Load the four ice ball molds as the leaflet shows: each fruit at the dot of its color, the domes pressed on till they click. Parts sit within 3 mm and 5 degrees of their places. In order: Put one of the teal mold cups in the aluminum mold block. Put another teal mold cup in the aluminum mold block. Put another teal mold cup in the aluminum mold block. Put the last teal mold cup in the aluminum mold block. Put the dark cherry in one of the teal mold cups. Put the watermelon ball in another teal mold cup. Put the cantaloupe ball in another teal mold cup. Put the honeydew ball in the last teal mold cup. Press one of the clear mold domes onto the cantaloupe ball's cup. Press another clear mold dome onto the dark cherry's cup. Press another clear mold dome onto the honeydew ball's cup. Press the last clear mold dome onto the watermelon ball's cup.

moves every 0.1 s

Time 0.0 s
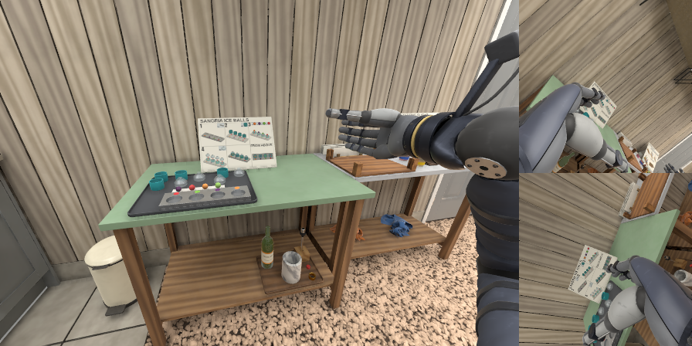C523 R542512348421493561557529577096t515488623i521606624m504606625r487607622l472604602e611572309 L402520288584488553554519418096t515512623i521394624m504394625r487393622l472396602e374598197 E474522

hold
R500498500 L500498500
R499493500e500493500 L500493500e500494500
R500487500e499487500 L500487499e501487499
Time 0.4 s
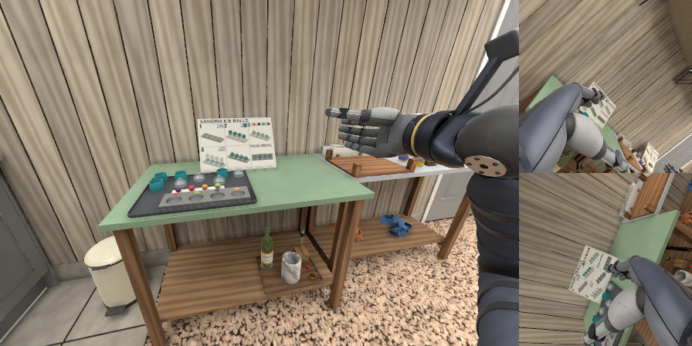C523 R541512349421493561557529577096t515488623i521606624m504606625r487607622l472604602e611573309 L402519288584488553554519418096t515512623i521394624m504394625r487393622l472396602e374598197 E474522

R500481500e499482500 L500481499e501481499
R500476500e501476500 L500476500e499477500
R500472500e503470498 L500472500e497472500
R500475500e502473498 L500475500e498475500
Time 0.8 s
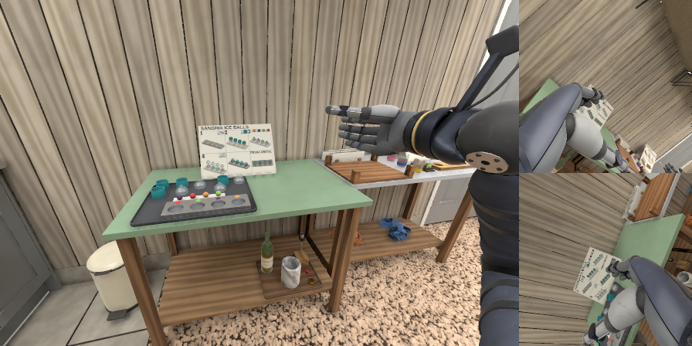C523 R541511349421493561557529577096t515488623i521606624m504606625r487607622l472604602e612570309 L402518287584488553554519418096t515512623i521394624m504394625r487393622l472396602e373596197 E474522

R500478499e500479500 L501479500e500479500
R500479500e500479500 L500479500e500479500
R500480501e500481500 L500480500e500480500
R501481500e500482500 L501480501e500481501
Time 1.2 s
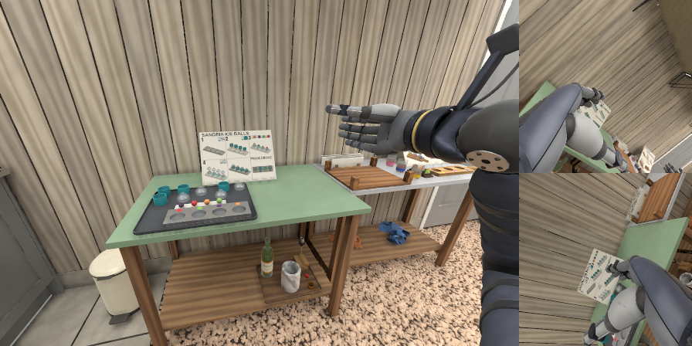C523 R541510349421493561557529577096t515488623i521606624m504606625r487607622l472604602e612571309 L402518288584488553554519418096t515512623i521394624m504394625r487393622l472396602e373597197 E474522

R501481499e500482500 L501481501e500481501
R501481500e500481500 L500481500e500481500
R500481500e500482500 L500482500e501482499
R500479500e500480500 L500479500e500480500
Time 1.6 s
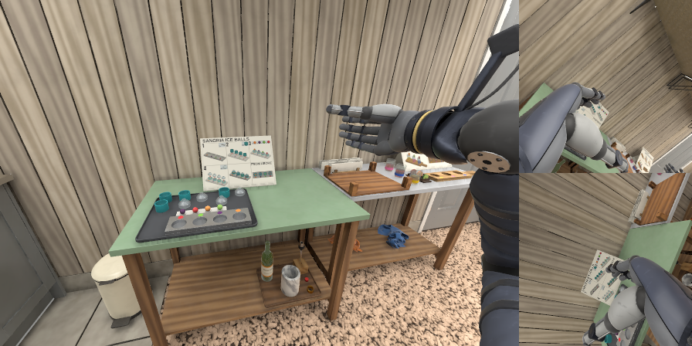C523 R542511348421493561557529577096t515488623i521606624m504606625r487607622l472604602e612571309 L402518288584488553554519418096t515512623i521394624m504394625r487393622l472396602e373597197 E474522

R500479500e500480500 L500479500e500480500
R500482500e499483501 L500482500e501482500
R500487500e497489502 L500487500e503487499
R500493500e498495501 L501493500e502493499
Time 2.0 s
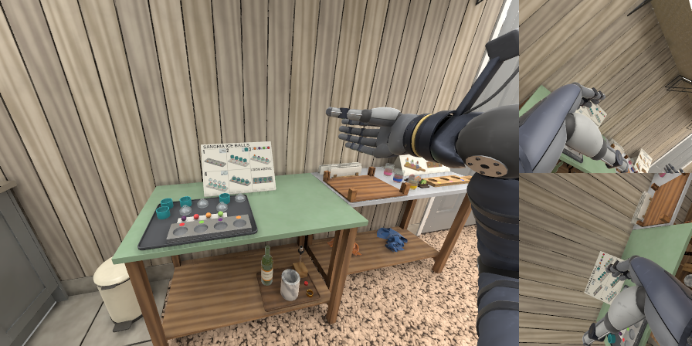C522 R542512349421493561557529577096t515488623i521606624m504606625r487607622l472604602e611573309 L402520288584488553554519418096t515512623i521394624m504394625r487393622l472396602e374598197 E474522

hold
hold
hold
hold
B501500499
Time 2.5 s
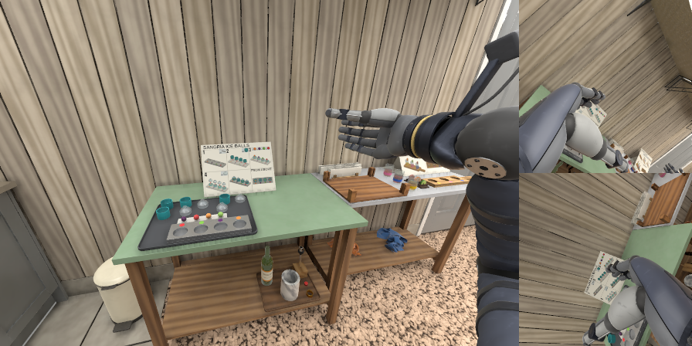C523 R541512348421493561557529577096t515488623i521606624m504606625r487607622l472604602e611572309 L402520288584488553554519418096t515512623i521394624m504394625r487393622l472396602e374597197 E474522

B504500493
B511500482
B518499469
R501501503 L500501504 B525499457
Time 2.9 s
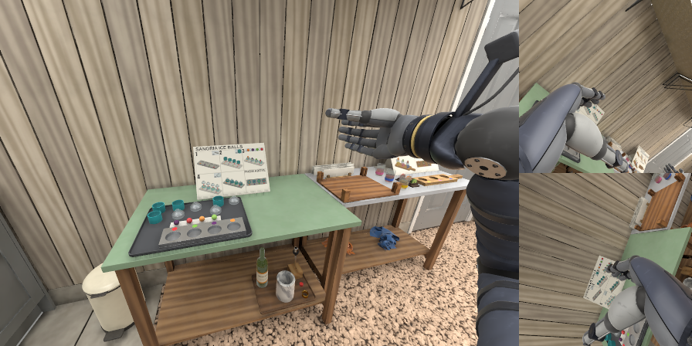C522 R541512348421493561557529577096t515488623i521606624m504606625r487607622l472604602e611572310 L402519288584488553555519418096t515512623i521394624m504394625r487393622l472396602e374597197 E474522

B531498449
B535497440
L501500502 B539497433
B542496429
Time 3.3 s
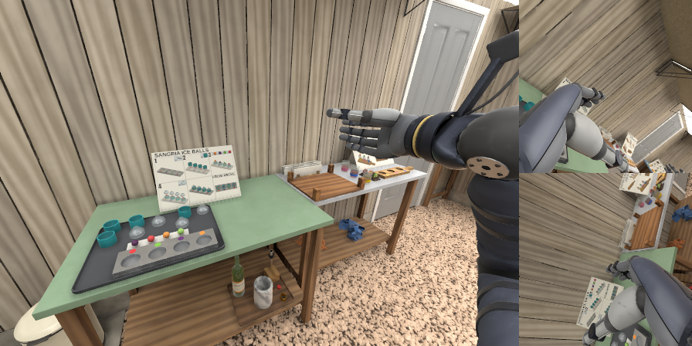C522 R542512348421493561557529577096t515488623i521606624m504606625r487607622l472604602e611572309 L402520288584488553554519418096t515512623i521394624m504394625r487393622l472396602e374597197 E474522

R501501501 B544496425
B545496423
R502500500 B544496426
B543496430
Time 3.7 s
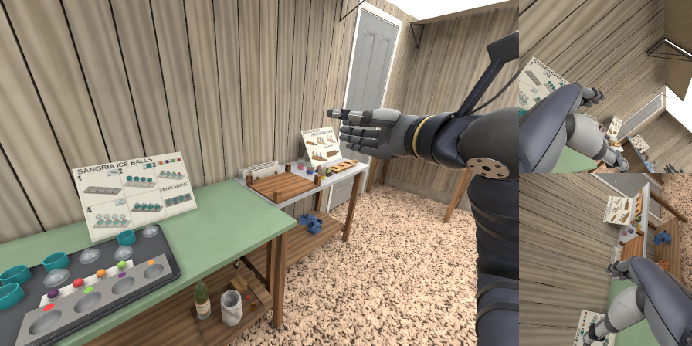C523 R542512348421493561557529577096t515488623i521606624m504606625r487607622l472604602e612573309 L402520288584488553554518418096t515512623i521394624m504394625r487393622l472396602e374598197 E474522

L502499499 B543497437
B541498446
B535498451
B528498457
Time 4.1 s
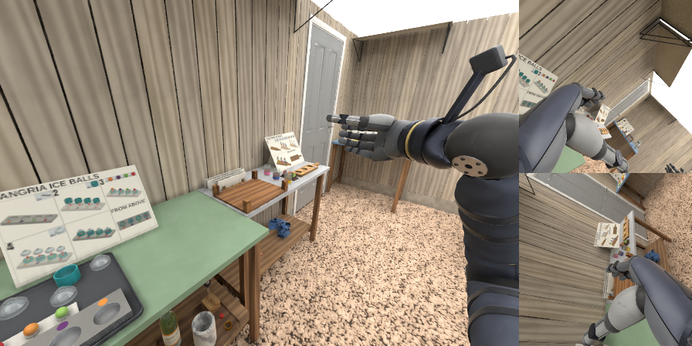C522 R544513354422494562558529576096t515488623i521606624m504606625r487607622l472604602e613579313 L405522293584488553555518418096t515512623i521394624m504394625r487393622l472396602e377596201 E474522

R508498492 B519499468
B510499480
R498485456 L497495457 B503499491
R500489468 L499495466
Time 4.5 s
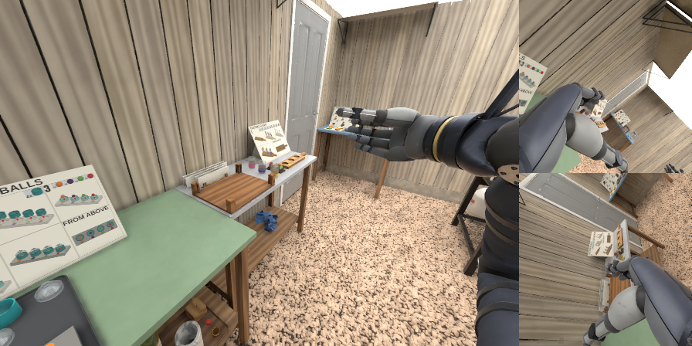C524 R545513342421494562558529576096t515488623i521606624m504606625r487607622l472604602e616572299 L406521282584488553554517418096t515512623i521394624m504394625r487393622l472396602e380598185 E474522

R508498490
R507505514 L503498511
R492511531
hold
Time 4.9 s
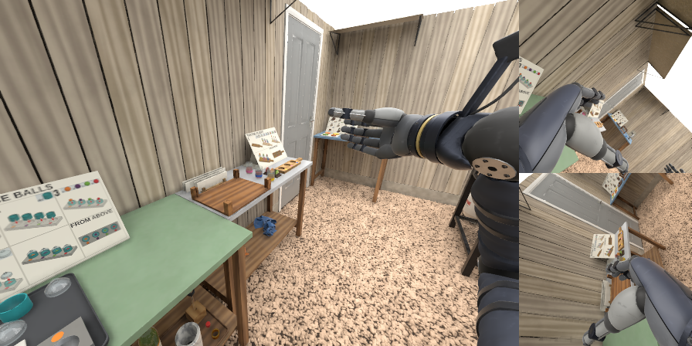C522 R542511347422492561557528577096t515488623i521606624m504606625r487607622l472604602e609572311 L402518287584488553554520418096t515512623i521394624m504394625r487393622l472396602e372598198 E474522

hold
R504495489
hold
hold
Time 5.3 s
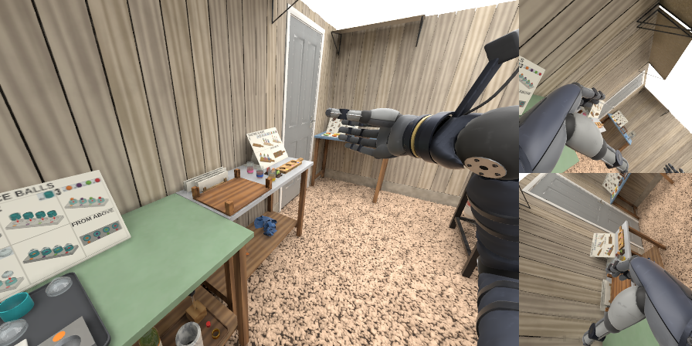C522 R541512349421492561557529577096t515488623i521606624m504606625r487607622l472604602e611572310 L402519288584488553554519418096t515512623i521394624m504394625r487393622l472396602e373597198 E474522

L497502504 B500500500 E501500
E515504
E541513
E575523
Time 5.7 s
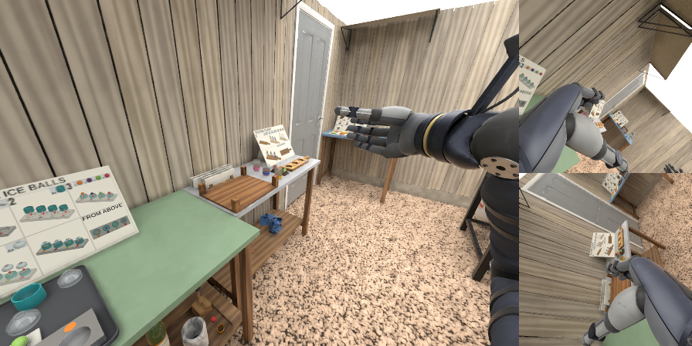C523 R549512346425493566562529573096t515488623i521606624m504606625r487607622l472604602e616572303 L406519294587488548549519415096t515512623i521394624m504394625r487393622l472396602e372597205 E478523

E606533
E629540
E640543
E636542
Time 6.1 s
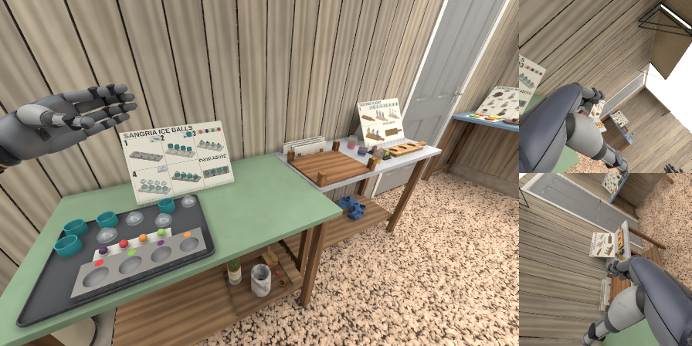C531 R594509316459493591587529541096t515488623i521606624m504606625r487607622l472604602e637569248 L442516328599488507510519402096t515512623i521394624m504394625r487393622l472396602e375594260 E502531

E619537
E590528
E555517
hold
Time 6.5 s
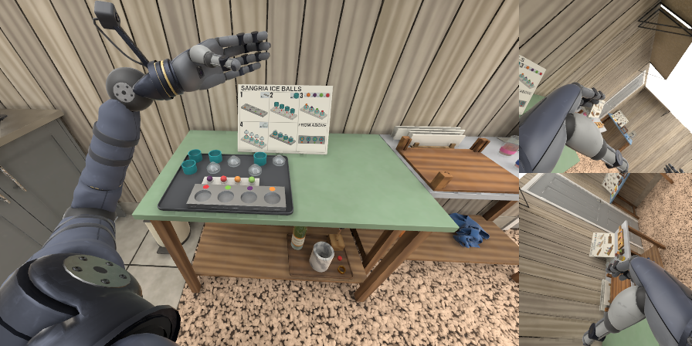C540 R626505259510493599595529492096t515488623i521606624m504606625r487607622l472604602e630565179 L500512345590488457460519410096t515512623i521394624m504394625r487393622l472396602e408590320 E532540

hold
hold
hold
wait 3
Li499500500m500507500r500502500
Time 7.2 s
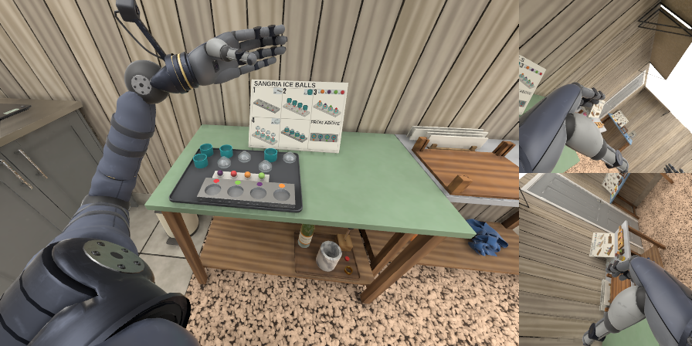C541 R627505255514493599595529489096t515488623i521606624m504606625r487607622l472604602e628565175 L504512345588488454457519412096t515512623i521394624m504394625r487393622l472396602e411590323 E534541

Li497500500m500533494r500520501l501508504
Li495500500m501555473r501552487l503537506
Li495500500m502551457r502562457l507561486
Lm502527461r502541447l506553460
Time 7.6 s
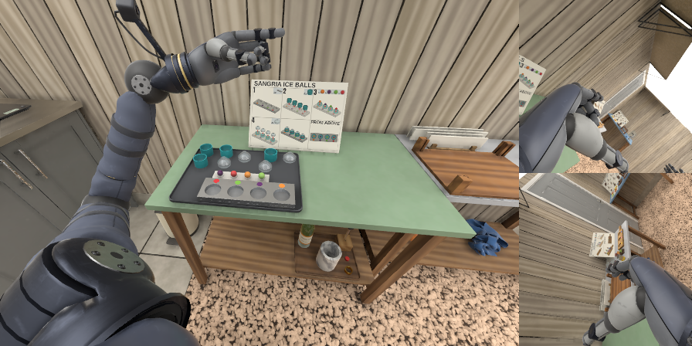C541 R627505255514493599595529489096t515488623i521606624m504606625r487607622l472604602e628565175 L504512345588488454457519412073t515512623i516395624m505453591r489456594l476449600e411590323 E534541

Lr502514461l505526456
Lm500503492r501501488l501504474
Lm500501494r500500498l500500492
Lm500500496r500500498
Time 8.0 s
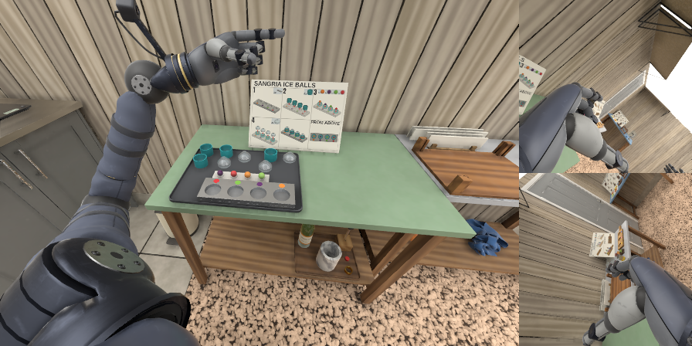C541 R627505255514493599595529489096t515488623i521606624m504606625r487607622l472604602e628565175 L504512345588488454457519412072t515512623i515395624m506457575r490460569l479461564e411590323 E534541

Lr500500498l500500498
Lr500500498
Lr500500498l500500498
Ll500500498
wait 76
L500501501t500499500i500502501
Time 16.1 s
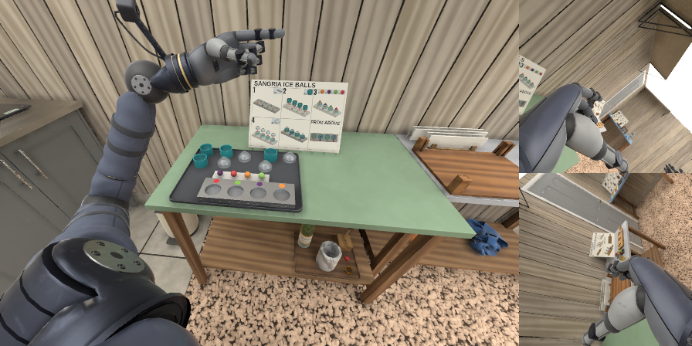C541 R627505255514493599595529489096t515488623i521606624m504606625r487607622l472604602e628565175 L504512345588488454457519412072t515512623i515395624m506456574r490460566l478461560e411590323 E534541

L500506505500499502500t500491502i500515502
L500514511500498504500t500488501i500517501
L500524519500496507500t500485501i500513500
L500532526500494509500t500489500i500503500
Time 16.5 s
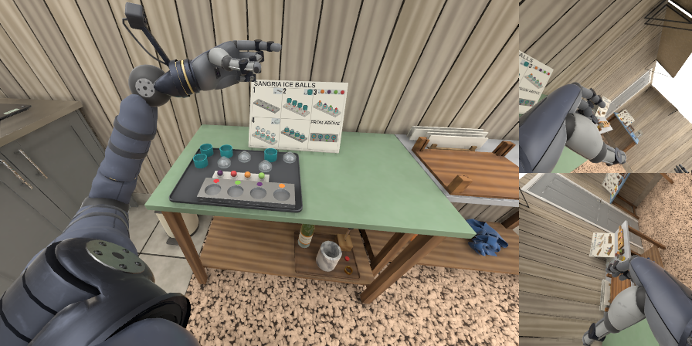C541 R627505255514493599595529489096t515488623i521606624m504606625r487607622l472604602e628565175 L504518350590493457458516410051t515500625i515411625m506456574r490460566l478461560e411591322 E534541

L501537530500494511500t500496500i500506500l500500499
L501539531500493512500t500485500i501518499m500500497r500499498l501499498
L501540531501493512500t500494500i500505500m500500499r500499500l500500499
L501540532501493512500t500501500i500494500m500500501r500500501
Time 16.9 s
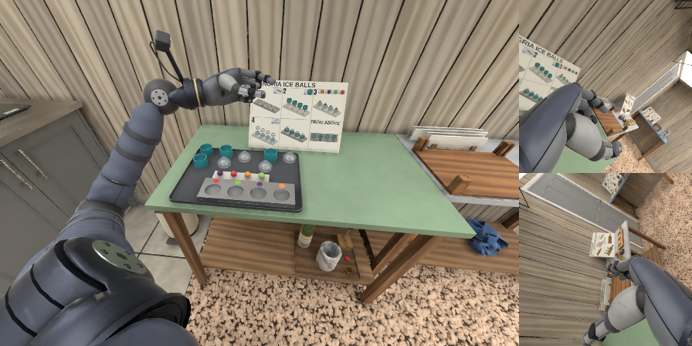C541 R627505255514493599595529489096t515488623i521606624m504606625r487607622l472604602e628565175 L505536364594509466465510407032t515487625i516424625m506456573r490459565l479461559e409592320 E534541

L501540532500493512500m500500502l500500501
L501541532500493512500m500500501
L501541532500493512500
L502540532500493512500
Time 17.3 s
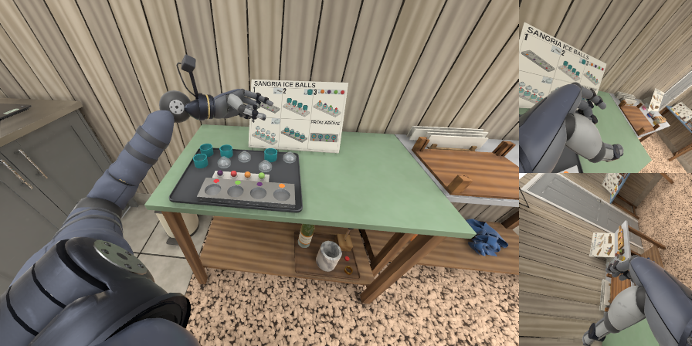C541 R627505255514493599595529489096t515488623i521606624m504606625r487607622l472604602e628565175 L506554378593526475473505404044t515493625i515413625m506456574r490460566l479461560e408591320 E534541

L502539532500492512500
L501539532501492512500
L501540532501493512500
L502540532500493512500
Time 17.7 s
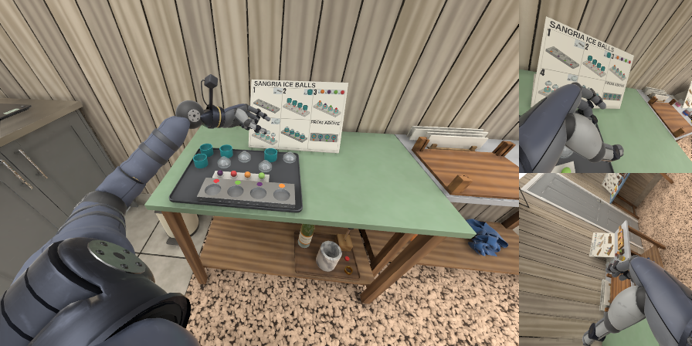C541 R627505255514493599595529489096t515488623i521606624m504606625r487607622l472604602e628565175 L506573393589542485483502401044t515494625i515413625m506456574r490460566l479461560e410590323 E534541

L502540532500492512500
L502540531500492512500
L503540531500493512500
L503540531501493511500
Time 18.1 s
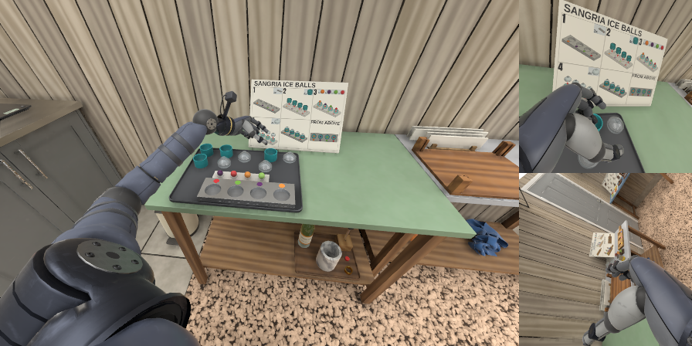C541 R627505255514493599595529489096t515488623i521606624m504606625r487607622l472604602e628565175 L507591407581558494493499400044t515494625i515413625m506456574r490460566l479461560e418592327 E534541

L502539531501493511500
L502535528500493511500
L502527521500495508500
L502518514501496505500
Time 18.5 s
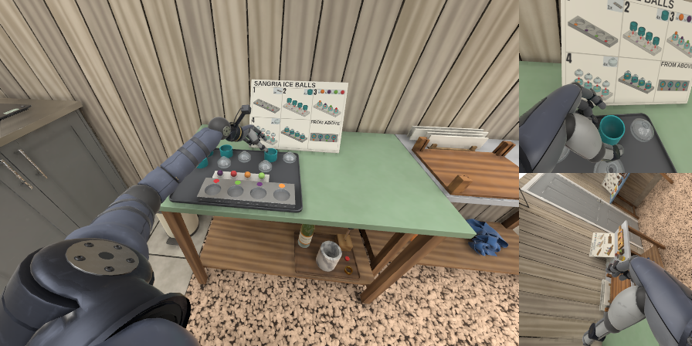C541 R627505255514493599595529489096t515488623i521606624m504606625r487607622l472604602e628565174 L507606418573569500501499400044t515494625i515413625m506456574r490460566l479461560e427594330 E534541

L501508507501498503500
hold
hold
hold
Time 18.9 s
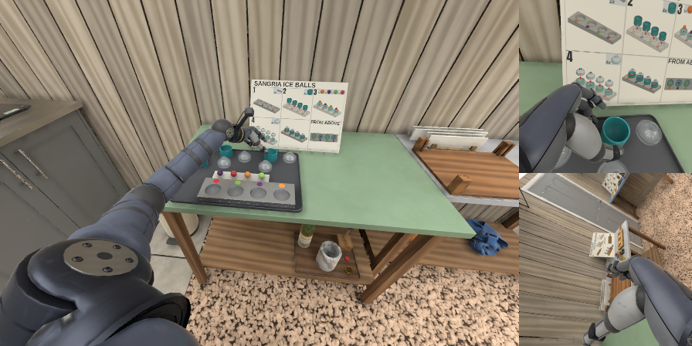C541 R627505255514493599595529489096t515488623i521606624m504606625r487607622l472604602e628565175 L508609421570571503504500400044t515494625i515413625m506456574r490460566l479461560e429594331 E534541

L503507501
L506514503
L508517503499499500500
L509515502t500498500i500505500
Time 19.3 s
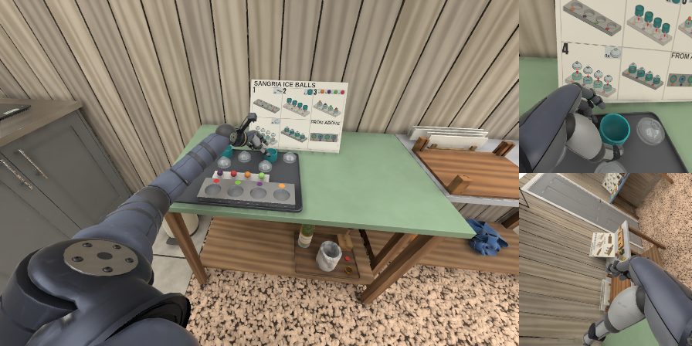C541 R627505255514493599595529489096t515488623i521606624m504606625r487607622l472604602e628565175 L510615422570571503504500400044t515494625i515413625m506456574r490460566l479461560e431596331 E534541

L509514500t500497500i500506500
L508511500
L504506500t500497500i500505500
Lt500497500i500505500
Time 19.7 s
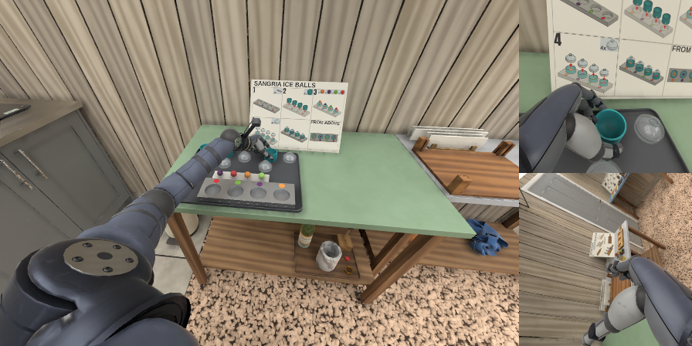C541 R627505255514493599595529489096t515488623i521606624m504606625r487607622l472604602e628565175 L513619422570571503504500400037t515490625i515420625m506456574r490460566l479461560e434598331 E534541

L500500500i500505500
Lt500497500i500505500
Lt500501500i499500500
Lt500495500i500505500m500500499r500500499l500500499
Lt501490499i501510499m500500497r500500497l501500497
Lt501485498i502514497
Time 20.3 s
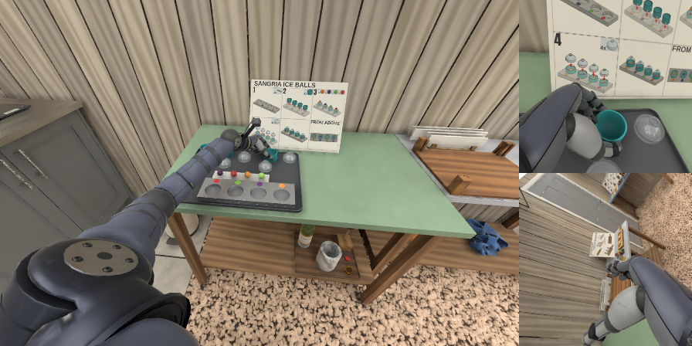C541 R627505255514493599595529489096t515488623i521606624m504606625r487607622l472604602e628565175 L513618422570571503504500400033t515488625i515424626m506456573r490460565l479461559e434598331 E534541

L500499500m500500497r500500497l501499497
L500492500t501484498i502516497m500500497r500500497l501500497
L500483499m500500497r500500497
L501473491m500500497r500500497l500500498
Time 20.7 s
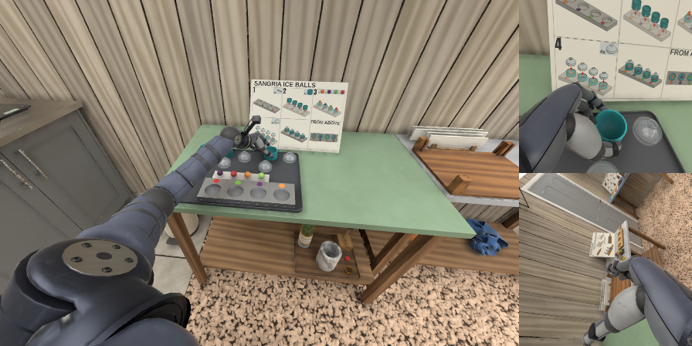C541 R627505255514493599595529489096t515488623i521606624m504606625r487607622l472604602e628565175 L513615422570571503505500400032t515488624i516425625m506456569r490460561l479461555e434597331 E534541

L502469481500501501500m500500497r500500497l500500498
L504477467500502502500
L506490455500503503500i501515497m500500497r500499497l500499498e477499490
L508497450500503503500e477501488
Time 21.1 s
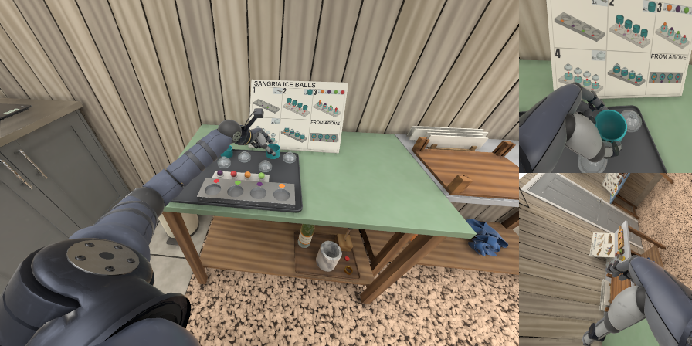C541 R627505255514493599595529489096t515488623i521606624m504606625r487607622l472604602e628565175 L515606409568573502502500400032t515488624i516425625m506456566r491460558l479460553e426596329 E534541

L508499449500503503500m500500497e480501489
L508500449499503503500m500499498r499499499l500499499
L508500449499503503500
L507500449499503503500
